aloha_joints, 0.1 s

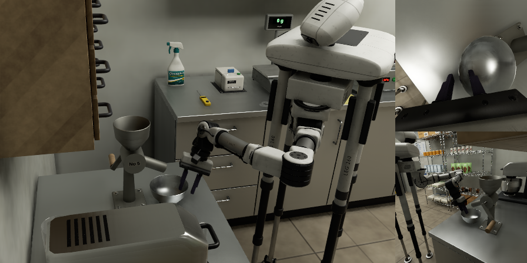R joints -15 94 90 128 110 88 37, 569 -315 41, 36 -14 -92, 44 -85 30, 35. Torso joints 605. Camera 1674 294 884, -80 -42 -44, -48 87 5
[-0.268, 1.642, 1.570, 2.237, 1.911, 1.545, 0.642, 0.32, 0.605]

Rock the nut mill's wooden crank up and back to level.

[-0.269, 1.642, 1.569, 2.238, 1.911, 1.544, 0.643, 0.32, 0.605]
